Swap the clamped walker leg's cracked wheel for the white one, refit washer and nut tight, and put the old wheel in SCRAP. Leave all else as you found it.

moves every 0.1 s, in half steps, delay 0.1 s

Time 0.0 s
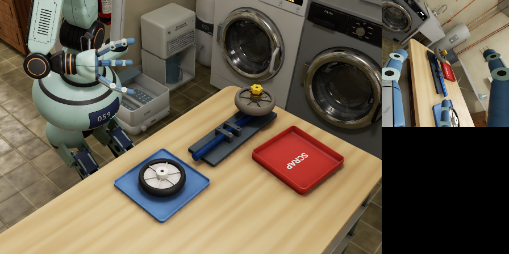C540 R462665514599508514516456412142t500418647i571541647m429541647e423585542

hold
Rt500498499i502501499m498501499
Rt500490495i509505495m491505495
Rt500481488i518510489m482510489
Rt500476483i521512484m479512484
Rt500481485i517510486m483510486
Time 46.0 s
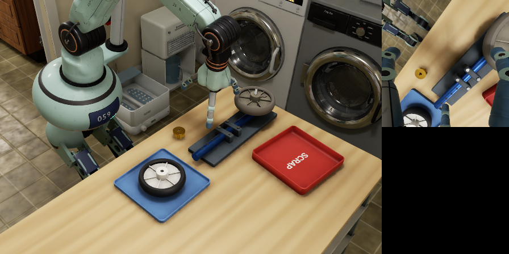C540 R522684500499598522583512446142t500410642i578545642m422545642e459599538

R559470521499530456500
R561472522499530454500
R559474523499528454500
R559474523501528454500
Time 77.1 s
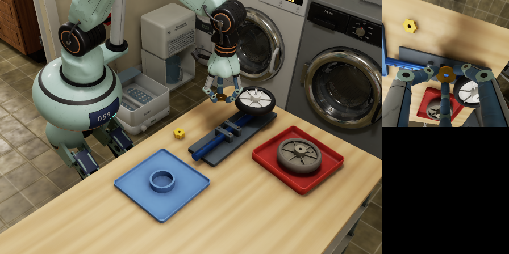C540 R531682504499600500583501556030t500478645i521512646m480511645e459596545

R591472532502476498500
R577482528502478498500
R559494521500484498500
R534510511500492498500i480488489m519492491
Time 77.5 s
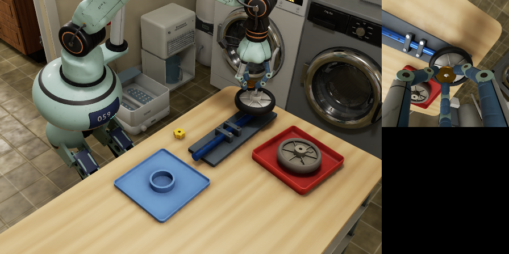C540 R551675511499600500571500571030t500478645i521512646m480511645e472605545

R514524506500496500500
R504518502
hold
R500502500500500498500
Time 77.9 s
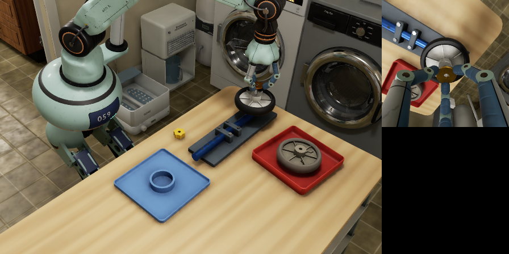C540 R556678513499600500568501574030t500478645i521512646m480512645e476609545

hold
hold
R500498498
R500498496
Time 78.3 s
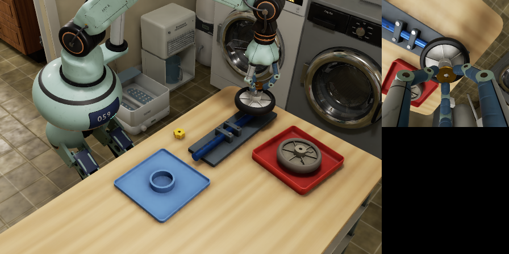C540 R556678513500600500568500574030t500478645i521512646m480512645e476608545

R500500496
R500504498
R500508500
R498508500
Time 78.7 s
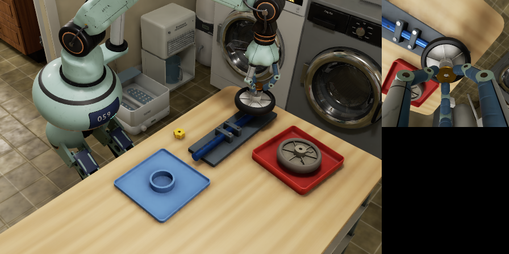C540 R556679512500600500568500574030t500478645i521512646m480512645e476608545

hold
R500502500m519493491
hold
R500502500
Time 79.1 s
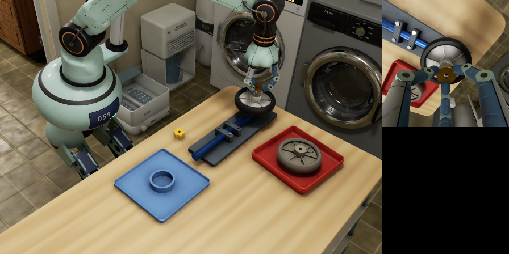C540 R556680512500600500568500574030t500478645i521512646m481512645e476608545

R500502500
R500504500
hold
R500502500
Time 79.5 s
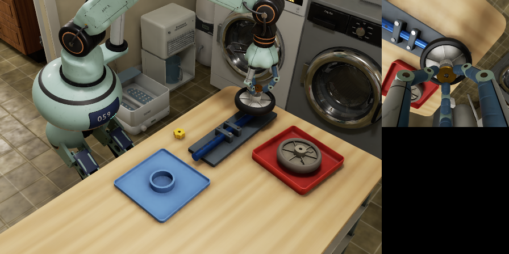C540 R556681512500600500568500574030t500478645i521512646m481512645e476608544

R500504500
R500506500
R500508500
R500510500
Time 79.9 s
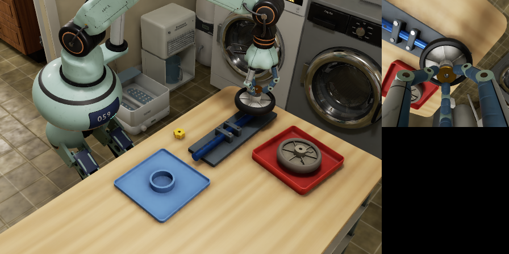C540 R556682512500600500568500574030t500478645i521512646m481512645e476609544

R500510500
R500510500
R500510500
R500510500
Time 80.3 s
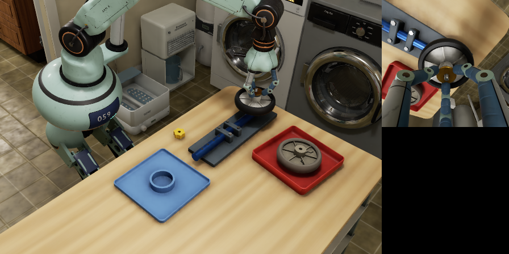C540 R556684512500600500568500574030t500478645i521512646m481512645e476609544

R500510500
hold
hold
Rt501513495i479490489m519492491
hold
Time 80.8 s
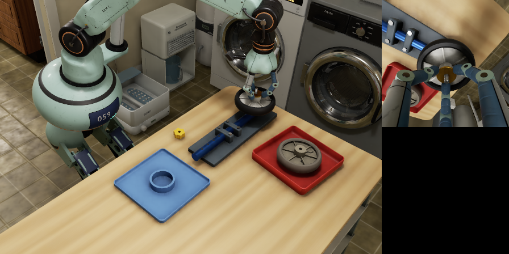C540 R556685512500600500568500574030t500478645i521512646m481512645e477609544

Rt500510496i484492492m515494493
Rt500503499i494497498m505498498
Rt500499500i501500500m499501500
R500502500t500497500i503501500m497502500
Rt500495500i504502500m496502500
Rt500492500i506503500m494503500
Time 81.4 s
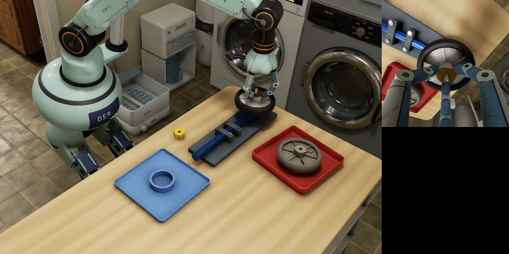C540 R556685512500600500568500574033t500477646i523513646m479513646e477609544

Ri504502500
hold
Rm498500501
R500496500t500498501m498500501
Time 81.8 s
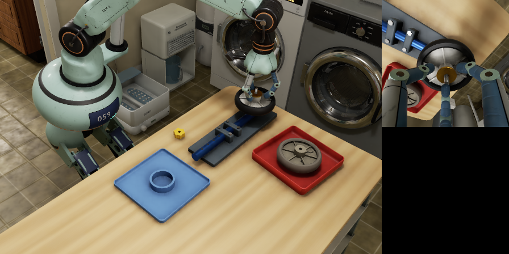C540 R556686512500600500568500574047t500469646i528516646m473516646e477609544

R500480500
R498462500i501501500
R494458498500502500500
R486464494500504500500
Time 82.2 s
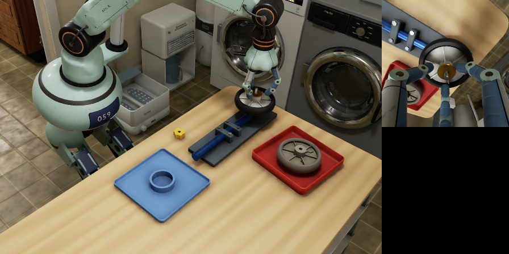C540 R556681512500600500568500574049t500467647i528516646m472516647e476608544

R468476489500508500500
R450490483500514502500
R431500476500518502500
R417510470500522500500
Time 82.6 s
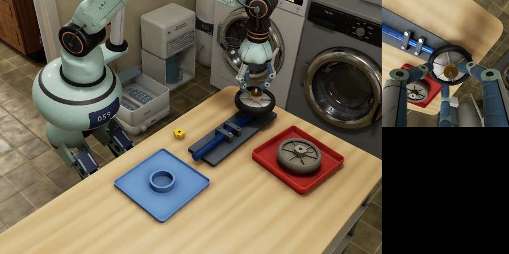C540 R549676510500600500572500569050t500467647i529517646m472516647e470604545

R405518466500526500500
R399524465500528500500
R401532465500526502500
R401536467500526502500
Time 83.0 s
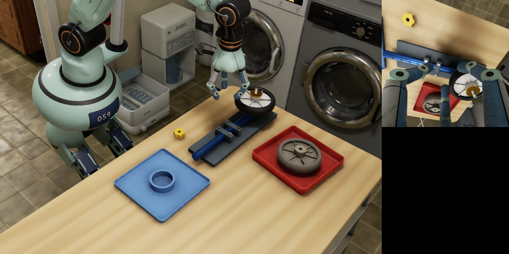C540 R529680503501600500584499555050t500467647i529517646m472516647e457595545

R407540468500526502500
R411544468500524502500
R423544474500520500500
R437544480500516500500
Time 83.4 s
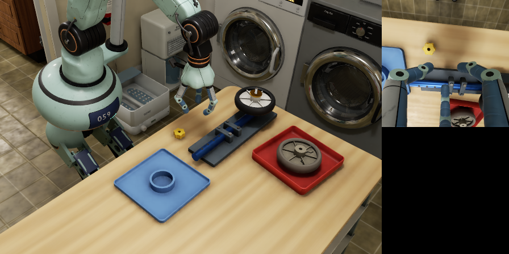C540 R509689495500600500593500538050t500467647i529517646m472516647e448590546

R458542485500512502500
R474536491498508502500
R488522496
hold
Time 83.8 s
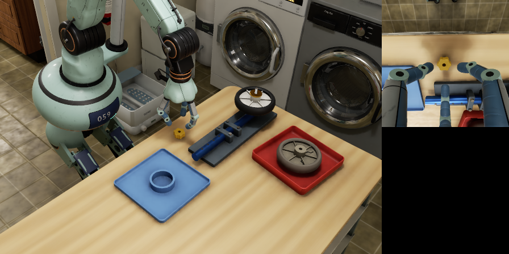C540 R499697492500600501596500529050t500467647i529517646m472516647e447590544

hold
hold
hold
R502526500500498500500
R502550500502494500500
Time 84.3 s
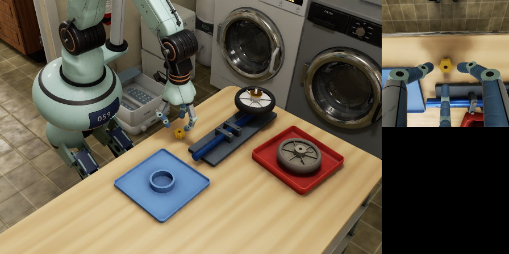C540 R498699492500600500596500528050t500467647i529517646m472516647e447590544

R502550500
R500536500
R498520502
hold
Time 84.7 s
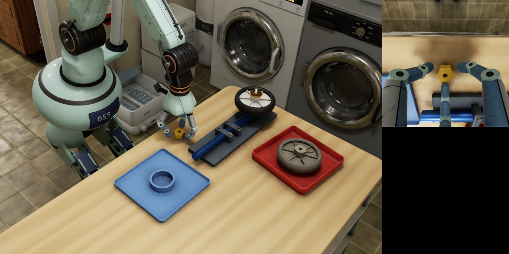C540 R498709492500600501595500531050t500467647i529517646m472516647e451593540

hold
hold
Rt500507500i496497501m506497500
Rt500513500i490494501m511494500
Ri490494500
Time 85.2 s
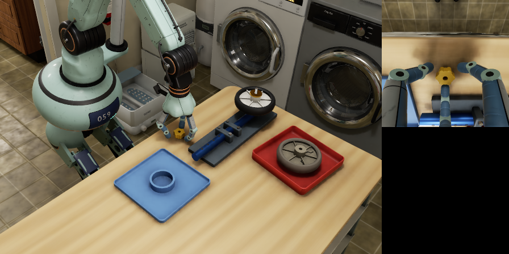C540 R498709492500600501595500531048t500468647i528516646m472516647e451593540

Ri494497500m505497500
Rt500502499i497499499m502499499
Rt500505497i494497497m506496497
Rm507496497
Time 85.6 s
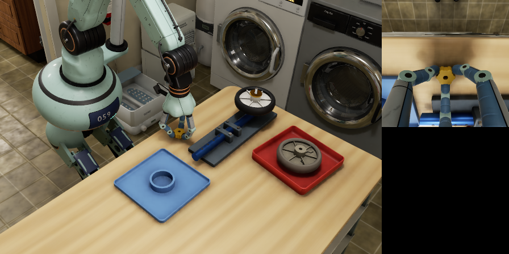C540 R498709492500600501595500531028t500479647i520511647m481511647e451593540

Rt500505498
Rt500507498i492495497m509494496
Rt500509496i489493494m512492494
R502498500i489494495
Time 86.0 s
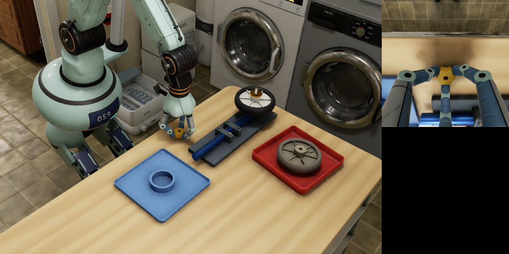C540 R498709492500600501595500531025t500480646i518511646m482511646e451593540

R504482500t500509497m510493495
R508464502500498500500t500508497i490495496
R520454507500494500500
R538450515500490500500i491495496
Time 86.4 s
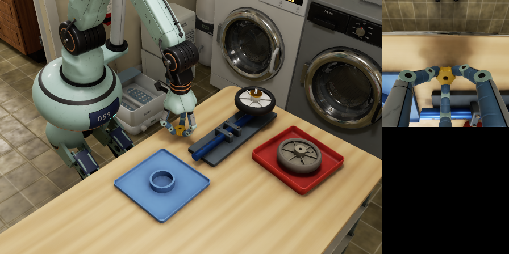C540 R499705492500600500595500531024t500480646i518510646m482510646e450592542

R561446520500486500500t500507497i492496497m509494496
R575444524500482500500m508494496
R583444530500478500500
R589446532500476500500i491495496m509494495
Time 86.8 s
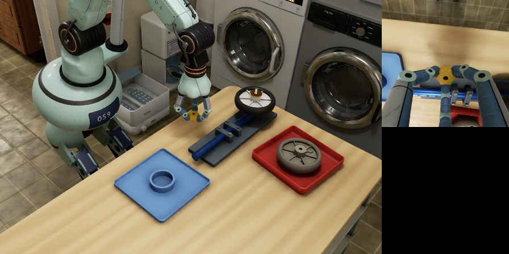C540 R509695495500600500592500539025t500480646i518510646m482510646e451592544

R593448532500476500500t500508497i490495496m510493495
R593452532500476498500i490495495
R593456534502476498500
R593458534502476500500
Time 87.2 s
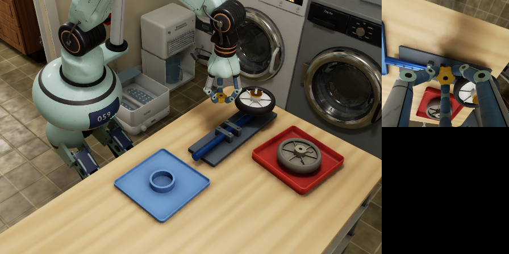C540 R531682503500600500582501557024t500480646i518510646m482510646e459596545

R587464530500478500500
R573474526500482498500
R559484521500486498500
R546494515500488498500
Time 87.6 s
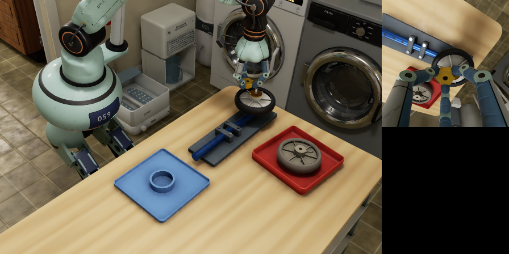C540 R549674510499600500572500569024t500480646i517510646m482510646e471604545

R528510509t500507497i493497497m508495496
R510522504t500506498i495498498m506496497
R502518500
Ri494497498m507495497
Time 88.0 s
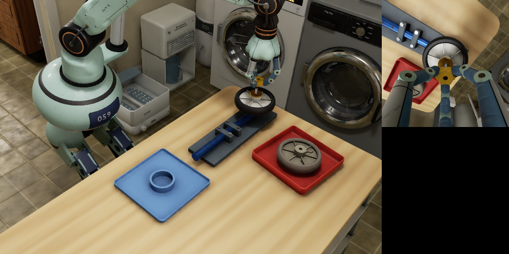C540 R556675512500600500568500573025t500480646i518511646m482510646e476608545

R500500500
hold
hold
R500504500500498500500
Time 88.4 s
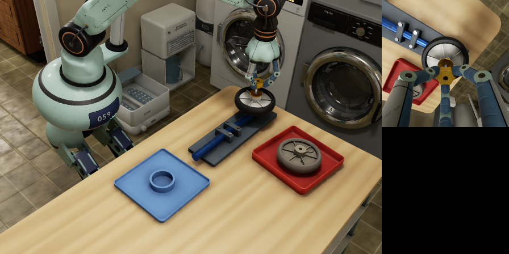C540 R556676512500600500568500573025t500480647i518511646m482510646e476608545

R500508500t500505498i495497498m506496497
R498508500
R498506500t500504498
R500506500
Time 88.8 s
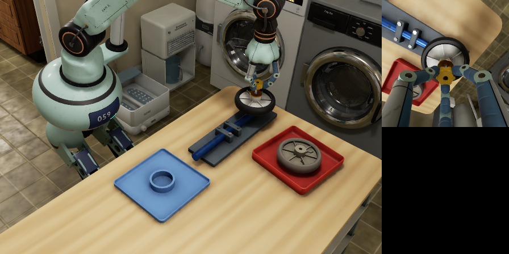C540 R556677512500600500568500574025t500480647i518511646m482510646e476608545

R500506500
R500506500t500506498
R500506500t500507497i493497497m507495497
R500508500i493496497m508495497
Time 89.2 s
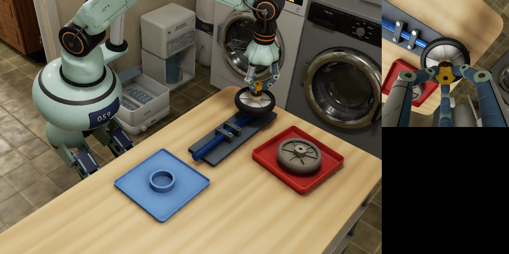C540 R556679512500600500568500574025t500480646i518511646m482510646e476608545

R500508500
R500508500
R500508500
R500506500
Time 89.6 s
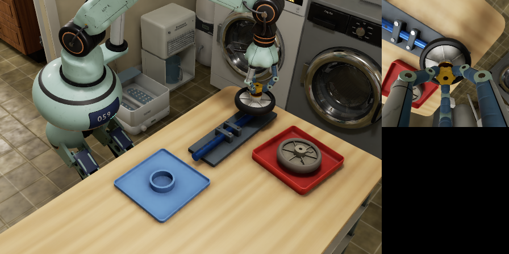C540 R556680512500600500568500574025t500481646i518511646m482511646e476608545

R500504500
R500508500i492496497m508494496
R500500500t500507497i491495496m509493495
Rm510493495
Rt500508497
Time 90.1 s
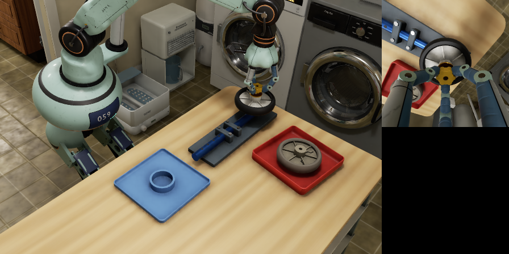C540 R556681512500600500568500574025t500481646i518511646m482511646e476608545

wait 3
R500500500500548500500t500506498i492496497m508494496
R500502500500598500500
R500502500500616500500t500507497
R500502500502606500500i491496496m509493495
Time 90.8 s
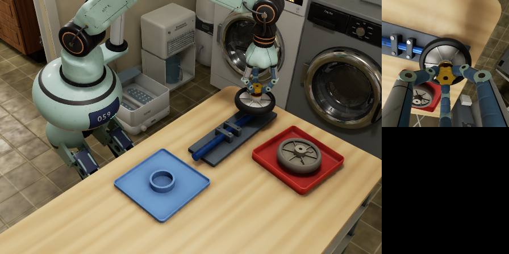C540 R556681512500600500589500545025t500480646i518510646m482511646e476608545

R500502500502566500500t500508497i490496496
R502502500500524500500
Rt500506497i492497496m508493496
Rt500508497i491496496m509493496
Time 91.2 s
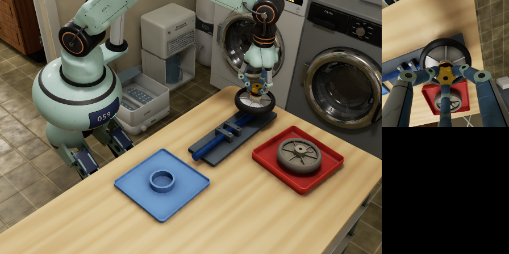C540 R556681512500600500600500495024t500481646i518510646m482510646e476608545

R500502500t500506498i493497497m507495497
R498498502t500502499i497499499m503498499
R496494506t500499500i501501500m499501500
R492496510492498496500t500497500i503501500m498501500
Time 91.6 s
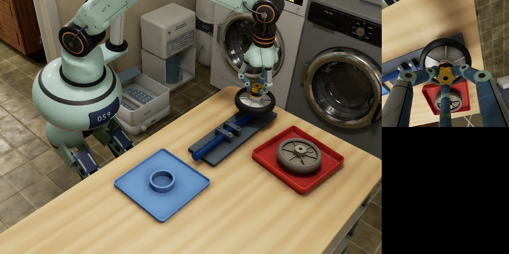C540 R556681512500600500600500495025t500480646i518511646m482511646e476608545

R484498514484496492500t500495500i505502500m497502499
R472502515480494489500t500487500i512505500m491505499
R466506513478490487500t500489500i509505500m492503498
R462506517478488487500t500493500m494499498
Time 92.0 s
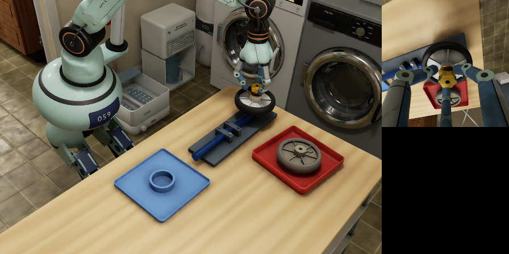C540 R553681514506599490600494498041t500474646i523513646m473519647e470601549

R467506523480486489500i501501501
R477504527486484492500m502495499
R491500528496486496500m506495499
R505498528500486500500m509496499
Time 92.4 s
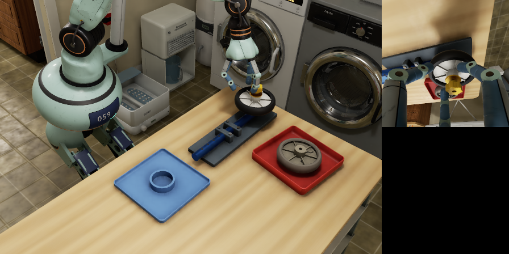C540 R547682518515596477599486509056t500467646i529516647m462519647e459593554

R515498526500484500500m511497499
R524500517500484500500m511504500
R532502507500484500500m509509501
R532504495500482500500m505512502
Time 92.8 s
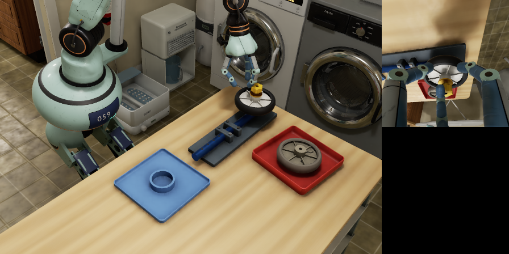C540 R548682523518596479597486519048t500467646i528516647m470505644e458593555

R526506481500482500500m498513503
R515506470500484502500m493510504
R503502466500486500500m490508504
R491500464500486500500m490507503
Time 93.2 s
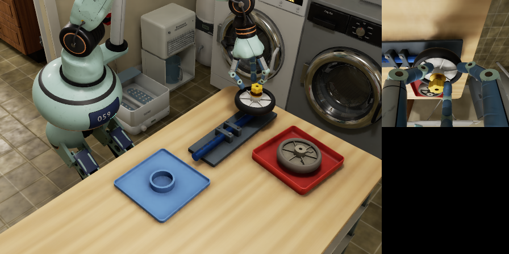C540 R553682521520596481595486529045t500467646i528516647m481516644e462595553

R479500467500484500500m491503502
R471500475500486500500m492499501
R466500483500486500500m495494500
R466498497500486500500m499490499
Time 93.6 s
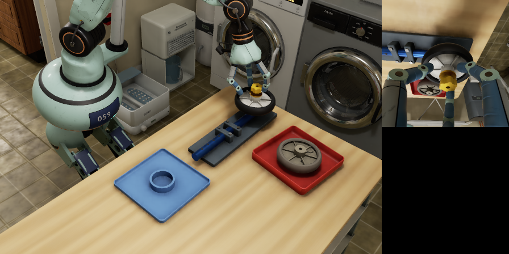C540 R550683514522596483590486541057t500467646i528516647m469530648e459594551

R470498509500486500500m504489499
R479498521500486500500m508488498
R489498526500486500500m512489497
R501500530500484502500m515492497
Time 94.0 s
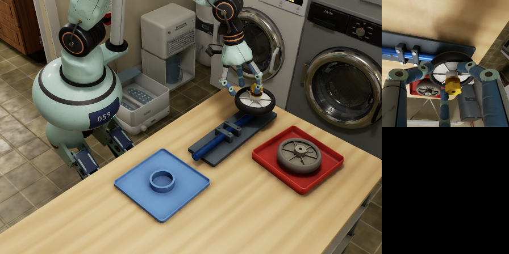C540 R545683515524596486586486550058t500467646i528516647m458519648e454591552

R513500528500484502500m514496498
R525502519500484500500m511502499
R530504509500484500500m506507501
R530504495502484500500m500511503
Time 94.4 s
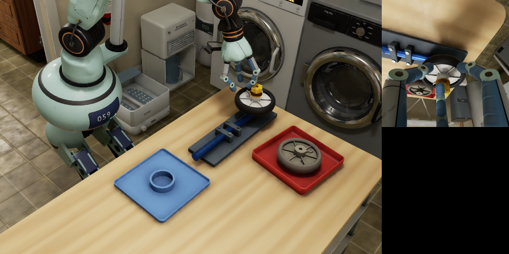C540 R546682520525596488580486558044t500467646i528516647m475502643e454591553

R528504481502484500500m494513505
R519506469500484502500m489514506
R509506462500484502500m484511506
R497504458500486500500m481507505
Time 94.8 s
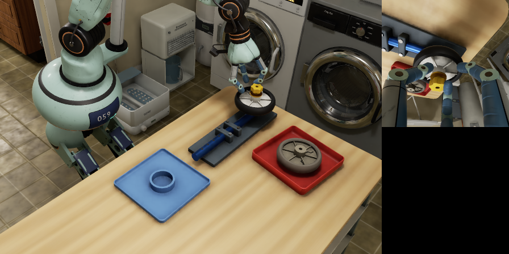C540 R551682518526596491573486567042t500467646i528516647m486517643e458593551

R487502460500488500500m482500503
R487500474500492500500m488494501
Rm495491500
Rm501493500
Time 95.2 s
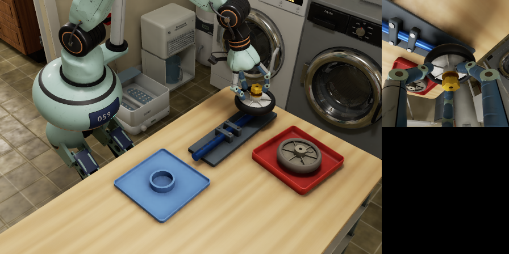C540 R550683511527596494566486574057t500467646i528516647m465527648e459594548

Rm503493499
R498500498500498500500m505493499
R488500494500494500500m506493498
R476500491500490500500m508495498
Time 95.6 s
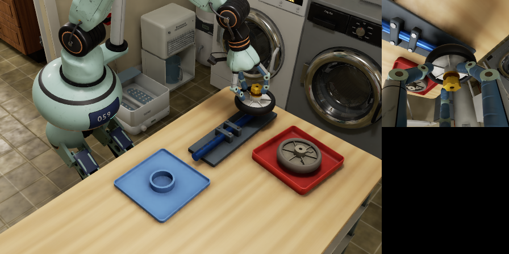C540 R550683510527596494566486574055t500467646i528516647m463519648e459594548

R472500499500486500500m507497499
R474500509500484500500m506499499
R480500519500486500500m507499499
R489500526500486500500m507500499
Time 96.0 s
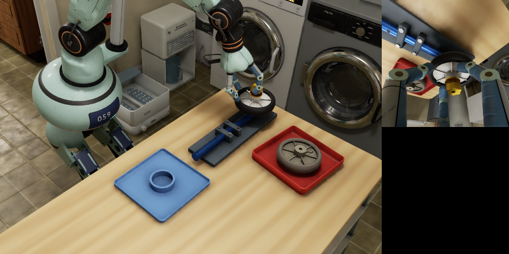C540 R545683510528596497559486580052t500467646i528516647m466514647e455592549

R503500530500484500500m508504500
R515502528500484502500m506507501
R525504519500484502500m502510502
R530504509500484500500m497510502
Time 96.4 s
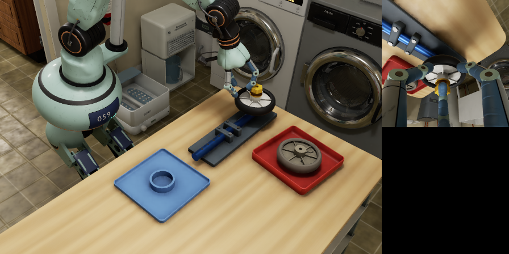C540 R543682515528596499551486585045t500467646i528516647m475508644e454591550

R530504495500486500500m493509503
R530502481500486500500m491507502
R523502469500486500500m491506502
R513502464500486500500m490500502
